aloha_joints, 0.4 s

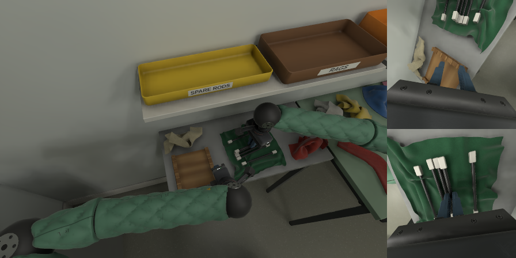R joints 81 38 -78 110 85 -98 -32, 719 -95 35, 0 0 -100, 98 21 0, 7. L joints 95 45 -96 139 52 -87 18, 615 87 74, 62 -5 -79, -78 -21 -59, 34. Torso joints 452. Base. Camera 417 211 748, 52 -9 -85, -21 -98 -3
[1.666, 0.779, -1.668, 2.432, 0.916, -1.517, 0.322, 0.31, 1.413, 0.670, -1.358, 1.922, 1.488, -1.714, -0.553, 0.06, 0.452, 0.000, 0.000, 0.000]

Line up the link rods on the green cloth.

[1.666, 0.779, -1.668, 2.432, 0.916, -1.517, 0.322, 0.31, 1.408, 0.672, -1.361, 1.923, 1.483, -1.710, -0.555, 0.05, 0.452, 0.000, 0.000, 0.000]
